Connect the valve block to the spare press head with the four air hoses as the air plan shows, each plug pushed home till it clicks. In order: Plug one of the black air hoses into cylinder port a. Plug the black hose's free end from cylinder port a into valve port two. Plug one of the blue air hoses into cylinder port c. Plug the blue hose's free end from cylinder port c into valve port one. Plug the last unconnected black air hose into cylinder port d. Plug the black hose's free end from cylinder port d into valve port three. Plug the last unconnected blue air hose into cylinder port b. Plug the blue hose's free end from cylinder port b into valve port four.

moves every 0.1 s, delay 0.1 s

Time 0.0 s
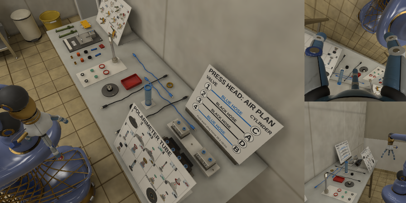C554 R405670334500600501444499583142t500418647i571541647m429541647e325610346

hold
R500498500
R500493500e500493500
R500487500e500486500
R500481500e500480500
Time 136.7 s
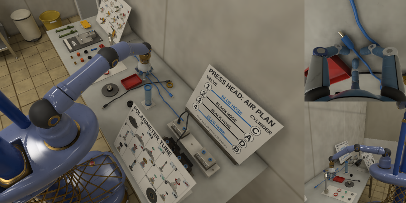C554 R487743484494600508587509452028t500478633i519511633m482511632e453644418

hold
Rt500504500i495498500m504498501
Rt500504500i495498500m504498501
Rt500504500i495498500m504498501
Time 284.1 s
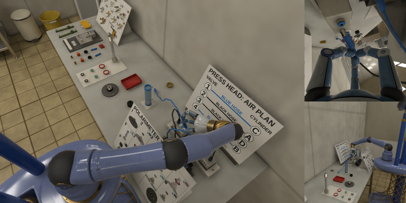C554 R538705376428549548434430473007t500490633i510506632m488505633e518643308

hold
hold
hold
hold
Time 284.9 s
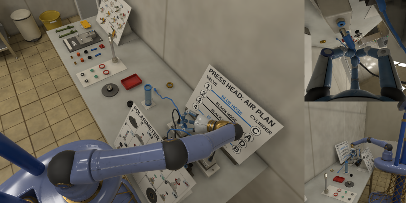C554 R538706376427547549436429472007t500490633i510506632m488505633e519645308

R499503500502500503500
hold
R500499500500500500500
hold
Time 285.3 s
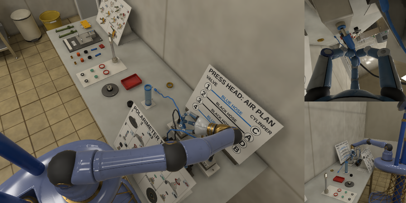C554 R538707376424540551440426469007t500490633i510506632m488505633e519651309

hold
hold
hold
R498501501
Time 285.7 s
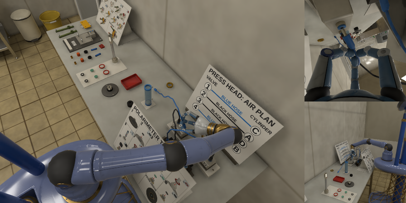C554 R538707376424541551440426470007t500490633i510506632m488505633e519651309

R497502503
R497502504
R497503504
R497502503
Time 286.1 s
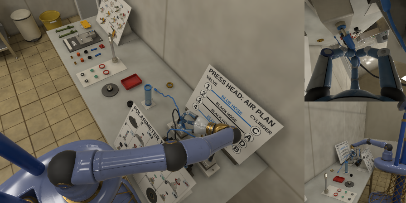C554 R537708377424541551440426470007t500490633i510506632m488505633e519650309

R497502502
R498502502
R498502502
R499501502
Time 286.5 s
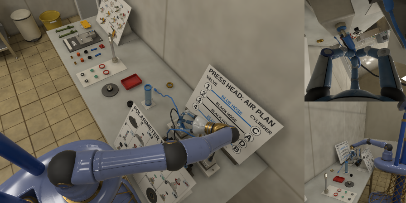C554 R536709378424541551440426470007t500490633i510506632m488505633e519650309

R500500500
R502500498
R504500496
R506499495
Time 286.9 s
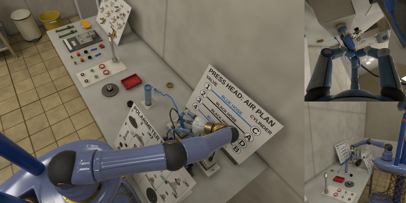C554 R536709378424541551440426470007t500490633i510506632m488505633e519651309

R506499494
R507500495
R506501495
R504503497
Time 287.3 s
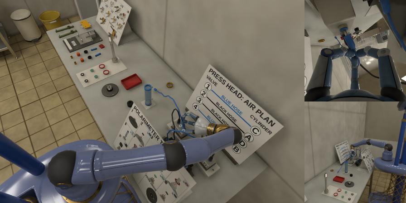C554 R539709377424541551440426470007t500490633i510506632m488505633e519653310

R502504498
R501505499
R500506499i494496497m506498496
hold
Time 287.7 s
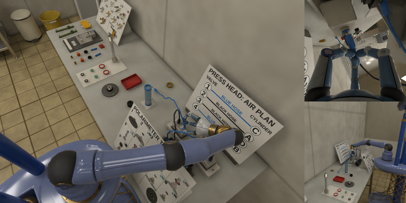C554 R540709376424541551440426470006t500491632i510506632m488505633e519655311

hold
Rt500503498i495496497
hold
Rm506498497
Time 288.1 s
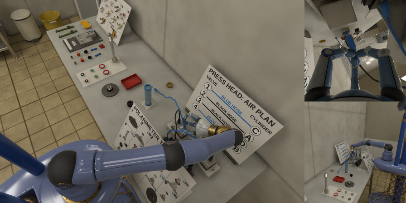C554 R540710376424541551440426469006t500492632i509507632m488505632e519655311

Rt500498499i499498498m502500498
Rt500490500i506502500m496504500
Rt500484502i511505501m491507501
Rt500485502i512504501m491507501
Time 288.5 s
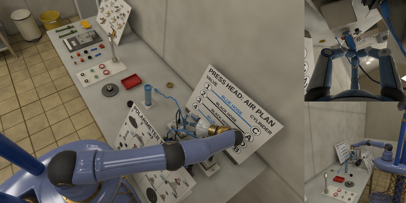C554 R540710376424541551440426469009t500490631i510508632m487506632e519655311

Rt500492501m492506501
Rt500497499i504501500m494505500
Ri501500500m495504500
hold
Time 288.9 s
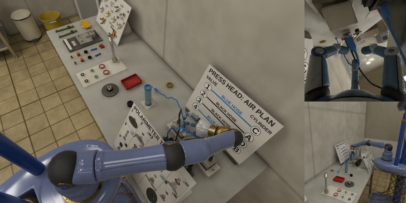C554 R540711376424541551440426470033t500476633i522512633m479512632e519656311

hold
R500499500498501499500m499501501
R501499501491505492500m500501501
R501498500483508485500m501500501
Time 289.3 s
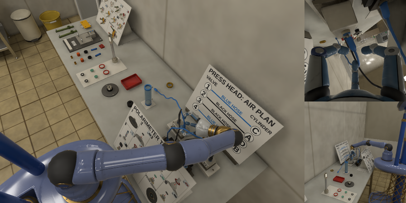C554 R540711376425542551439426471036t500475632i522512633m476514632e519655311

R500497498478510481500m503499500
R500498498477511480500m503498500
R500498498477512479500
R500499498477511479500
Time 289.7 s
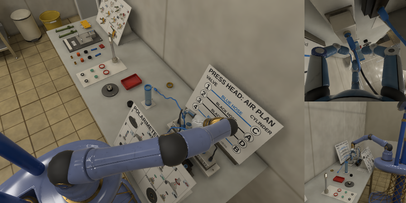C554 R541711375449575542418443503034t500475632i522512633m478513633e513622308

R499499500476511480500
R499500501476511480500
R500500500477510480500
R500501500479510482500
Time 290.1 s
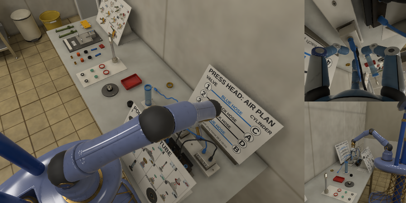C554 R541712374476594523409470529034t500475632i522512633m479512633e504608317

R500506501484508486500
R500511501489505490500
R500515501
R499517500
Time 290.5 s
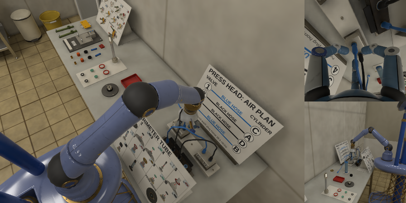C554 R542714373499600502410498543034t500475632i522512633m479512633e494602330

R499512500499500500500
hold
hold
hold
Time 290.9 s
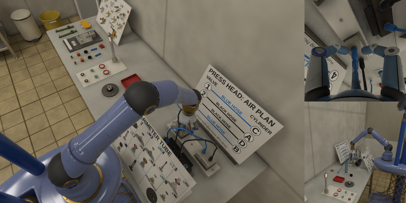C554 R542719373500600500410500544034t500475632i522512633m479512633e495604332

hold
hold
R502500500
R504500499t500502500i497499500m503498500
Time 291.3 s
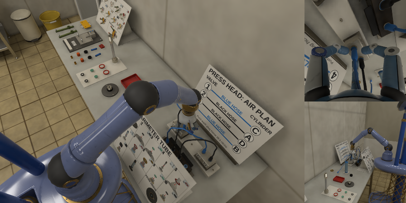C554 R542719373500600500410500544034t500475632i522512633m479512633e495604332

Rt500504500i495498500m505497500e499501503
Rt500504500
Rt500504500i495498500m505497500
Rt500503501i496497500m505497500
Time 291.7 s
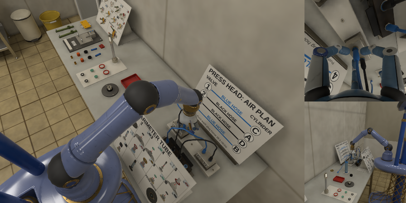C554 R543719373499600500410500544026t500478632i518511633m482510633e495605333

Rt500503500i496497500m505497500
Rt500504500i496497500m505497500
Rt500504500i495497500m505497500
Rt500504500i499500500m501500500
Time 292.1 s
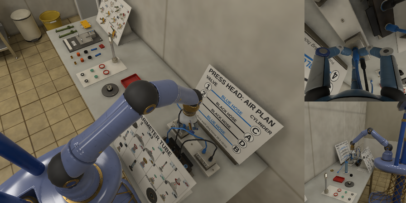C554 R543719373500600500410500544016t500482633i514508633m488507633e495605333

Rt500504500m500500499
Rt500505500
Rt500502500
Rt500505496i491495493m510495493
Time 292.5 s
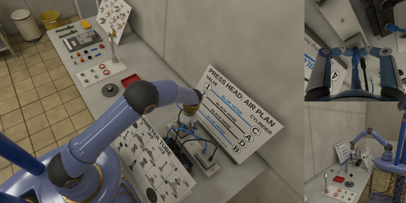C554 R543719373500600500410500544013t500487633i513508633m487507633e495605333

Rt500510491i483490486m518490486
Rt500514488i478487481m523487480
Ri479488482m521488481
Rm521489482
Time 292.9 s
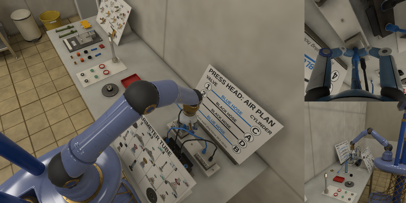C554 R543719373500600500410500544009t500488632i512507632m489506632e495605333

R500501500
R500503500
R500506500
R500508500
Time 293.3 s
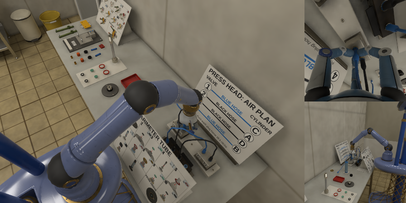C554 R543719373500600500410500544009t500488632i512506632m490506632e495605333

R500510500
R500511500
R500511500i478491482m519488483
R500510500i478490482m519488482
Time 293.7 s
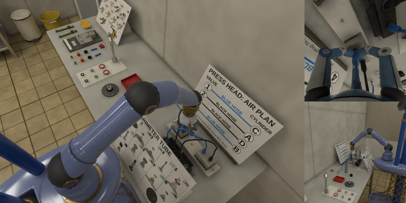C554 R543721373500600500410500544009t500488631i513505632m491507632e496606333

R500510500
hold
hold
R499507498
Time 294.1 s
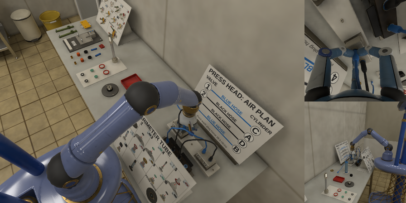C554 R543721373500600500410500544010t500488631i513506631m490507631e496606334

R498505496
R498506496
R498508497
R498510497
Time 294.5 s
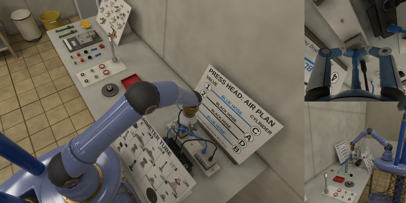C554 R543721373500600500410500544010t500488631i513505631m490507631e496606333

R498511497
hold
R498511497
hold
